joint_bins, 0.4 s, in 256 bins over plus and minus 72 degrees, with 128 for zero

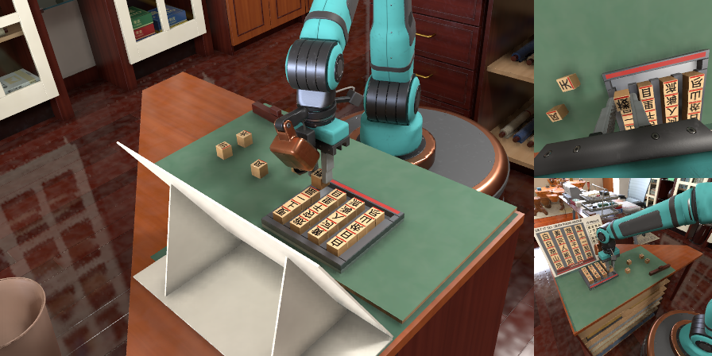R joints -36 4 114 0 62 23, 539 348 783, 0 0 -100, -23 97 0, 25. Camera 1037 1113 1430, -36 -73 -58, -86 51 -9

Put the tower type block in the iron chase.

128 130 130 128 125 128 0
